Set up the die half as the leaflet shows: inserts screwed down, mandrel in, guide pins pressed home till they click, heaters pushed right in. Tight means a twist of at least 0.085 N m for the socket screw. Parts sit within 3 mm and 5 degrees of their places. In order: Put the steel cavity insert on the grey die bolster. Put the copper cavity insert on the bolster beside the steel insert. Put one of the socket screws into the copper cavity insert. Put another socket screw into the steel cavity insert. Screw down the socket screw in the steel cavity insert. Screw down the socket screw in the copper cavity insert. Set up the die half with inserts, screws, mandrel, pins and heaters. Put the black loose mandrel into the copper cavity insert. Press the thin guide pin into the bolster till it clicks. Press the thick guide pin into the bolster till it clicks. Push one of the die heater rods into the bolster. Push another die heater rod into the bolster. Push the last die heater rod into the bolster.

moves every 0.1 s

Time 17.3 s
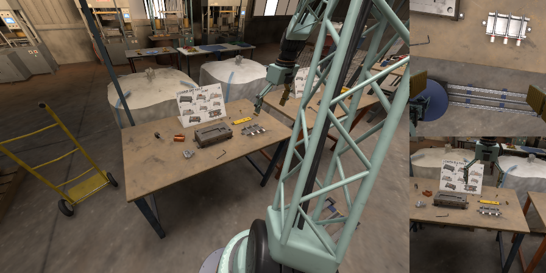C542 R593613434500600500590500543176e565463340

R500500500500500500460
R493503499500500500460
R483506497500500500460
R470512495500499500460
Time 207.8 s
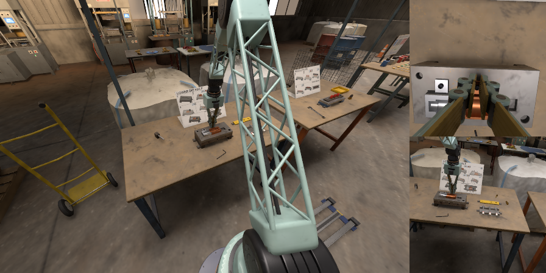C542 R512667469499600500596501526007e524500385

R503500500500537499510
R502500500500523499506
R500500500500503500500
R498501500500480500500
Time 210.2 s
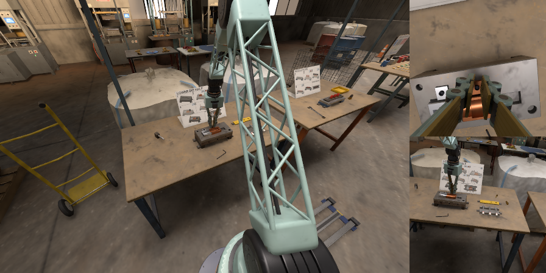C542 R513667469500600500598500522014e524500385

R496499498500457500500
R497500498500457500500
R497500497500457500486
R498500498500468500500
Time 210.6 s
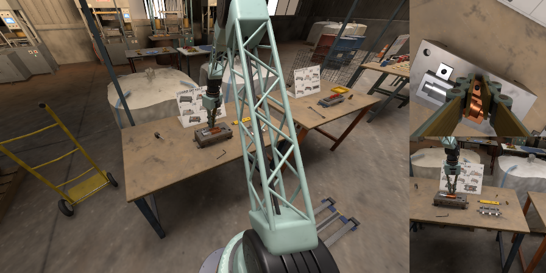C542 R511667468500600500565500576014e523499385

hold
R501500501500508500500
R502500501500528500500
R503500502500539500500
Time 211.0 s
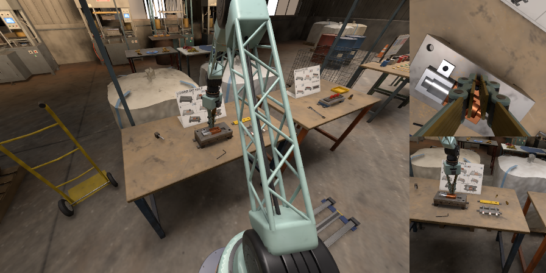C542 R511667468500600500569500572008e523499385

R503500502500543500500
R504500501500543500500
R504500501500543500500
R504500500500542500510
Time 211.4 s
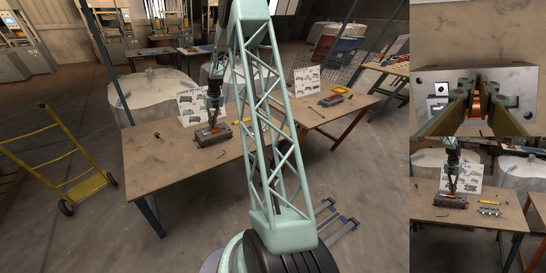C542 R513667469499600500598501518007e525500386

R503500500500530499506
hold
R499500499500489499500
R497501499500469500500
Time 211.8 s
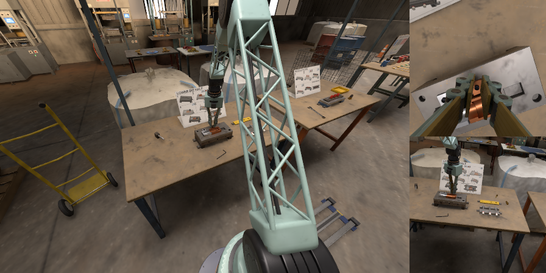C542 R513667469500600500600500498014e525500385

R496500499500459500500
R496500499500457500500
R496500499500457500500
R497500498500457500500
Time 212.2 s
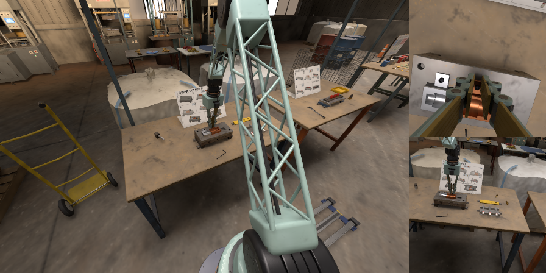C542 R512667468500600500583500556014e524500385

R497500497500459500500
R498500498500473500500
hold
hold
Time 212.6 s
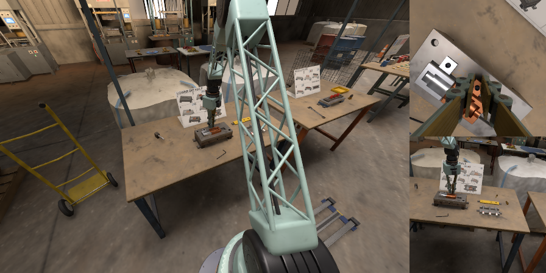C542 R511667468500600500554500584014e523499385

hold
R500500500500501500486
R501500500500503500500
R501500501500517500500
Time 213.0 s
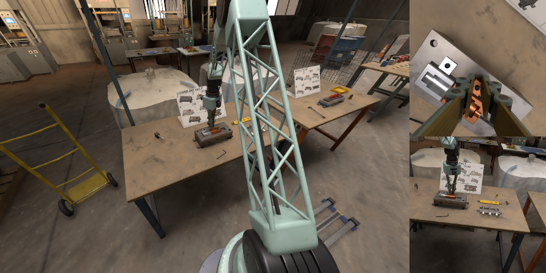C542 R511667468500600500558500581014e523499385

R502500502500533500500
R503500503500541500500
R504500502500543500500
R504500501500543500500
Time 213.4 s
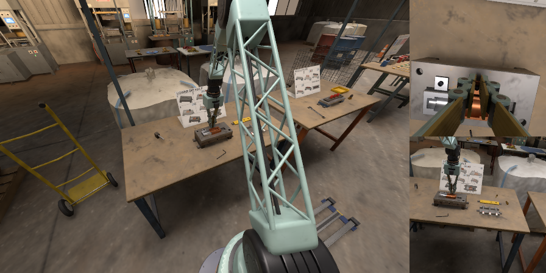C542 R512667469500600500594500534008e524500385

R504500500500543500500
R504500500500538500506
R502500500500523500500
R500500500500503499500
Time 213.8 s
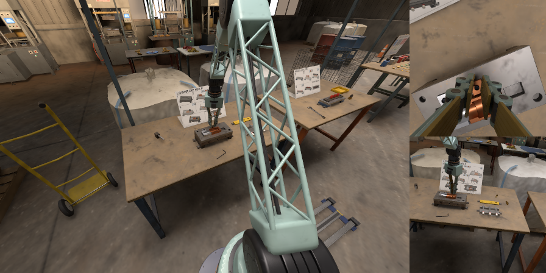C542 R513667469499600500600501491014e525500386

R498500500500480499500
R496500499500464500500
R496500499500457500500
R496500499500457500500
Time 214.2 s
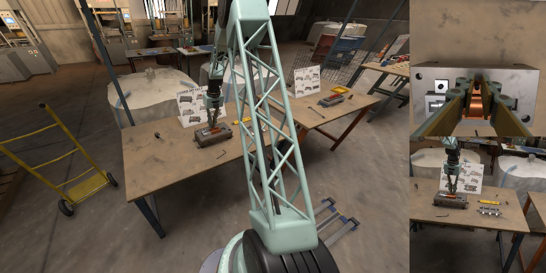C542 R512667469500600500591500541014e524500385

R496500498500457500500
R497500497500457500500
R498500498500464500486
R499499499500481500500
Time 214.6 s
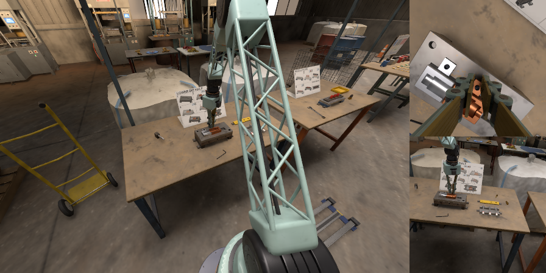C542 R511667468500600500556500583010e523500385

R500500500500501500500
R501500501500522500500
R503500502500537500500
R503500502500543500500
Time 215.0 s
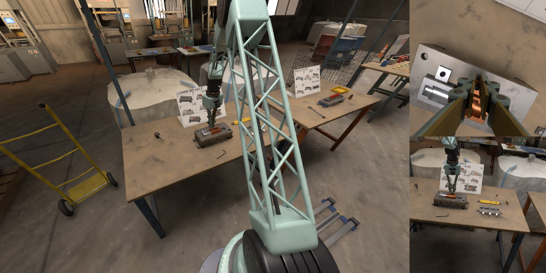C542 R512667468500600500581500559008e523500385

R504500502500544500500
R504500501500543500500
R504500500500544500500
R503500500501534499510
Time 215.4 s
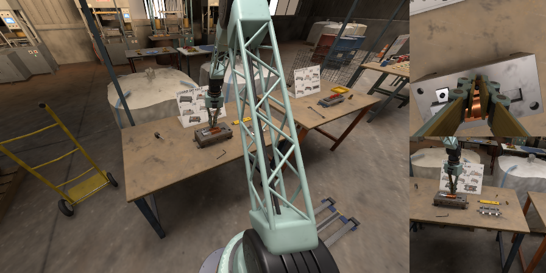C542 R513667469499600500600501500008e525500386

R501500500501518499506
R499500500500496499500
R498501500499474500500
R497501499500461500500
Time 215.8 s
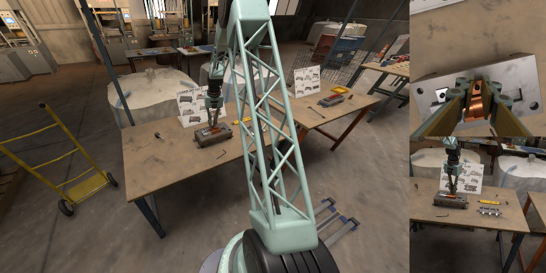C542 R513667469500600500599500515015e524500386

R496500499500457500500
R496500498500457500500
R497500498500457500500
R498500497500458500500
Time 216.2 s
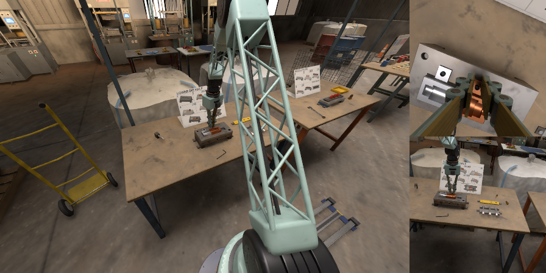C542 R511667468500600500571500570015e523500385

R498500498500469500500
R499500499500485500500
hold
R500500500
R500500500500500500486
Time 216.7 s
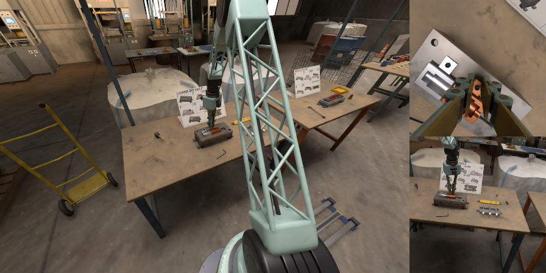C542 R511667468500600500555500584015e523499385

hold
hold
hold
hold
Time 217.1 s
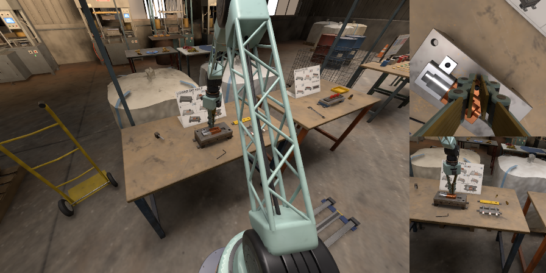C542 R511667468500600500555500584008e523499385

hold
hold
R500500500500509500500
R501500501500523500500
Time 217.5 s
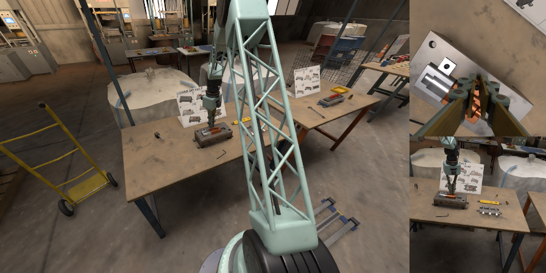C542 R511667468500600500562500579008e523499385

R502500502500532500500
R503500502500535500500
R503500501500536500500
R503500501500536500510
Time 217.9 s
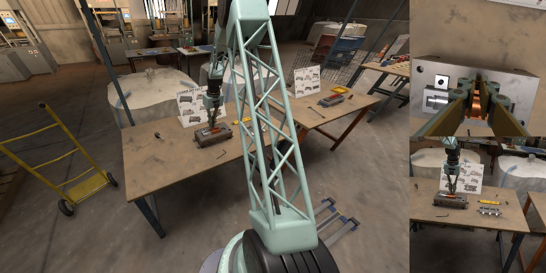C542 R512667469500600500592500539008e524500385

R502500501500526500506
R501500500500513500500
R499500500501495499500
R498500500501478499500
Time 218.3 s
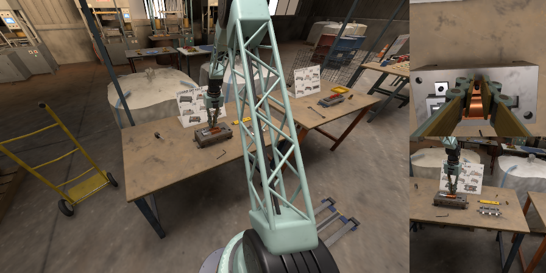C542 R512667469500600500595500530014e524500385

R497500499500468500500
R497500498500465500500
R498500498500465500500
R497500497500465500500
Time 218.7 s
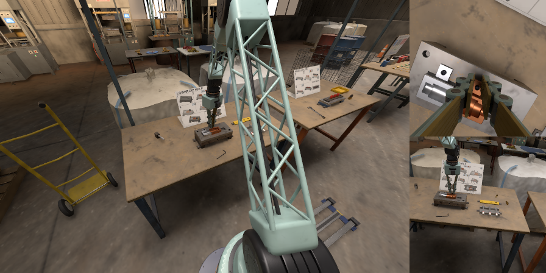C542 R511667468500600500568500573014e524499385

R499501498500474500500
R499500499500488500500
hold
hold
R500500500500500500486
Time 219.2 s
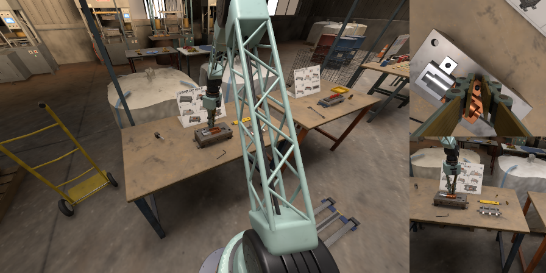C542 R511667468500600500555500584014e523499385

hold
R501500500500504500500
R501500501500518500500
R502500502500533500500
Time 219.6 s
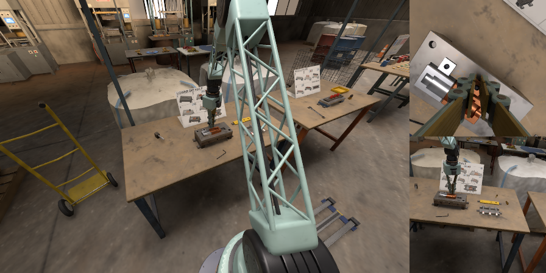C542 R511667468500600500563500578008e523499385

R503500502500541500500
R504500502500543500500
R504500501500544500500
R504501501500544500500
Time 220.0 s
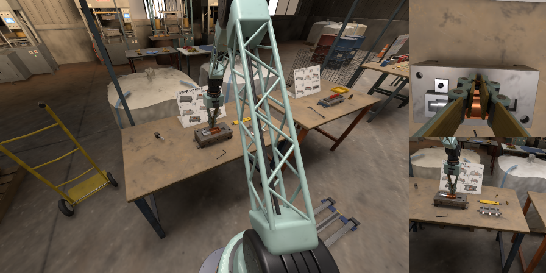C542 R513667469500600500596501527008e524500385

R503501501500538500510
R502500500500523499505
R500500500501503499500
R497500500501480499500
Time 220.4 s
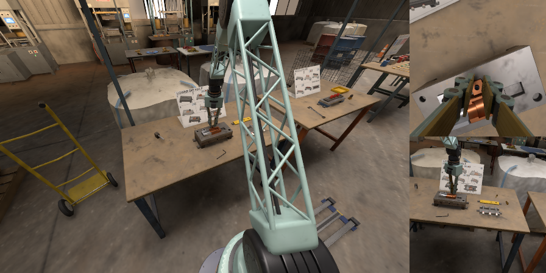C542 R513667469500600500600500493018e525500386

R497500499500464500500
R496500499500458500500
R496500499500457500500
R496500498500457500500
